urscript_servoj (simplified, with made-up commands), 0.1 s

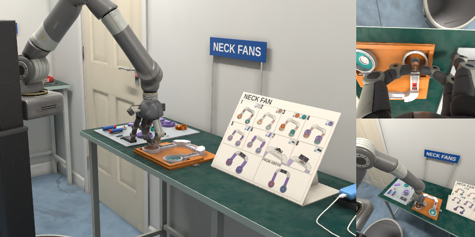R joints 70 34 9 112 -19 40 -140, 292 -444 847, 0 0 -100, 27 96 0, 14, tips 0 -20 158, 30 95 177, 0 17 161, -30 95 177. Torso joints 739. Camera -984 -1645 1378, 75 62 -24, 64 -77 1
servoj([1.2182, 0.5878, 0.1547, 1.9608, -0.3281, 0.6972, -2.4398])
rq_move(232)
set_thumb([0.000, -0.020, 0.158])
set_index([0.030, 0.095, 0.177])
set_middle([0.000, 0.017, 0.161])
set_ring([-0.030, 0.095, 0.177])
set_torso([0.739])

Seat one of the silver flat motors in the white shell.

servoj([1.2136, 0.6110, 0.1492, 1.9605, -0.3273, 0.6707, -2.4255])
rq_move(255)
set_thumb([0.000, -0.011, 0.153])
set_index([0.030, 0.094, 0.177])
set_middle([0.000, 0.002, 0.153])
